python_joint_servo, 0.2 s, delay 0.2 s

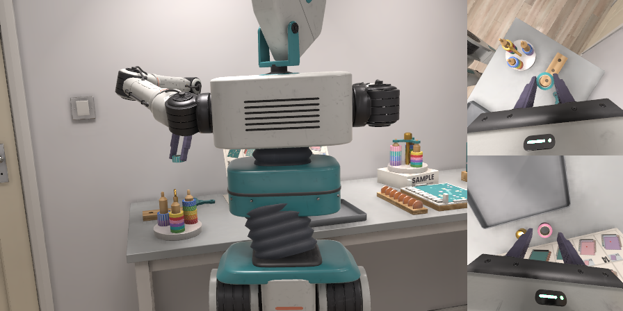R joints 90 9 -107 66 -83 74 63, 536 -43 60, 0 0 -100, 12 99 0, 66. L joints 111 43 -114 78 -75 104 -4, 471 356 215, -28 20 -94, 57 82 1, 43. Torso joints 380. Base. Camera -1095 26 509, 98 8 -19, 7 -100 -5
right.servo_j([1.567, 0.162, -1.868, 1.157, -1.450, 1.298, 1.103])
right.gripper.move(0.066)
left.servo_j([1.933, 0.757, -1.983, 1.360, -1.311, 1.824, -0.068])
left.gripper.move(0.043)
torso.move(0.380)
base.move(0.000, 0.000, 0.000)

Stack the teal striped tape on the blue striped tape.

right.servo_j([1.567, 0.162, -1.869, 1.157, -1.450, 1.298, 1.104])
left.servo_j([2.001, 0.927, -1.974, 1.550, -1.221, 1.866, 0.284])
left.gripper.move(0.030)
